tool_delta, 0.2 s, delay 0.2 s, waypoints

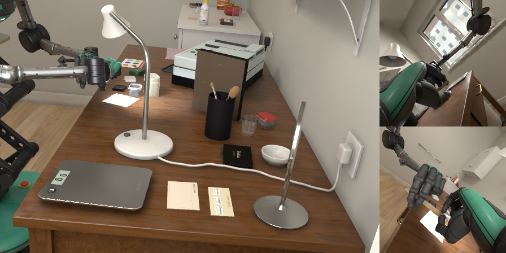R -232 448 1296, 2 82 58, 1 -58 82, 0, tips 19 35 107, 19 55 108, 6 44 65, -10 42 57, -22 41 52. L -307 449 1290, 17 56 -81, 2 82 57, 13, tips 15 -33 124, 24 -61 125, 6 -61 125, -10 -41 65, -21 -40 57. Base. Camera 529, 4 41 91, 100 -9 0

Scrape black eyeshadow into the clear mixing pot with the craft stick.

R500500501500500500499t500505498i501496498m500500500r500499501l500500500 L499500499500500500503t500502500i500499500m500499500r500500502l500500502 B500500500
